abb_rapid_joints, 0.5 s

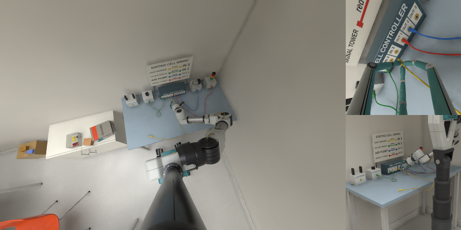R joints 38 49 -89 107 -16 -57 -83, 599 -176 59, 79 3 -61, -61 -2 -79, 7, tips 0 -14 199, 7 2 198, -7 2 198. Torso joints 481. Base. Camera 30 -24 1180, 35 -9 -93, -27 -96 0
MoveAbsJ [38.2,49.2,-89.1,107.2,-16.1,-57.4,-83.4], vmax, fine, tool0;
g_MoveTo 6.8;
Set_thumb [0.0,-14.2,199.3];
Set_index [7.4,1.6,198.2];
Set_middle [-7.3,1.9,198.0];
Set_torso [480.9];
Set_base [0.0,0.0,0.0];

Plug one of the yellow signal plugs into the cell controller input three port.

MoveAbsJ [39.0,46.2,-88.2,101.5,-14.5,-56.5,-82.9], vmax, fine, tool0;
g_MoveTo 5.5;
Set_thumb [0.0,-13.9,200.1];
Set_index [-6.7,0.1,193.6];
Set_middle [6.6,0.3,193.3];
Set_base [0.2,0.0,0.0];
